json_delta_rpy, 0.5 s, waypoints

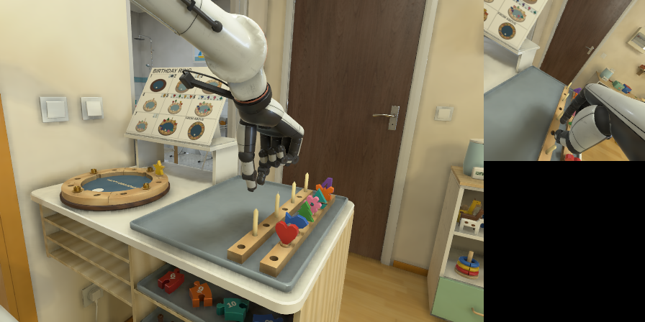R 571 -122 144, 8 9 -99, 100 -6 8, 5, tips 22 48 176, 23 86 178, 9 62 105, -14 57 94, -31 56 84. Base. Camera 53 -385 326, 84 49 -24, 51 -86 4

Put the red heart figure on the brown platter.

{"arm": {"position": {"x": -25.0, "y": -89.8, "z": -21.3}, "rotation": {"roll": 0.6, "pitch": 0.5, "yaw": 0.0}, "thumb": {"thumb_x": 0.1, "thumb_y": 0.0, "thumb_z": 0.0}, "index": {"index_x": -0.4, "index_y": -0.8, "index_z": 0.0}, "middle": {"middle_x": -0.3, "middle_y": 0.2, "middle_z": -0.1}, "ring": {"ring_x": 0.0, "ring_y": 0.1, "ring_z": -0.4}, "little": {"little_x": 0.5, "little_y": 0.1, "little_z": -0.1}}, "base": {"forward": 0.1, "left": 0.1, "turn_left": 0.0}}
